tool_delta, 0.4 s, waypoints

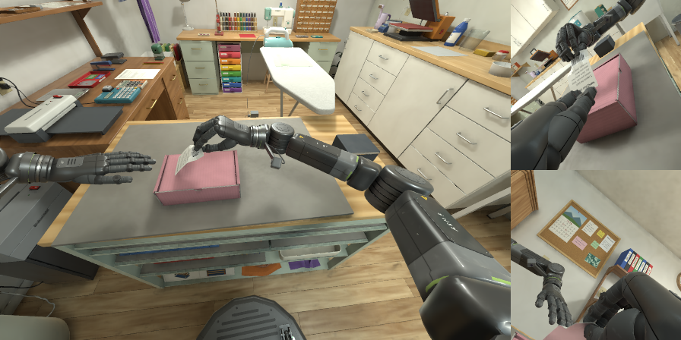R -140 298 349, -87 47 -12, -47 -88 -6, 0, tips 15 41 124, 22 51 125, 4 53 125, -12 50 121, -27 49 109. L -354 391 279, 28 95 14, -84 31 -44, 30, tips 55 -104 75, 27 -143 97, 4 -154 102, -18 -144 98, -40 -123 85. Base. Head -9 39. Camera 467, 2 74 67, 100 -3 0

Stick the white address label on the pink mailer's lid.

R502458506510500500500t502507498i499493497m500499500r500500500l500501500 L528457540500499500499t500500500i500500500m500500501r500500500l500500500 B500500500
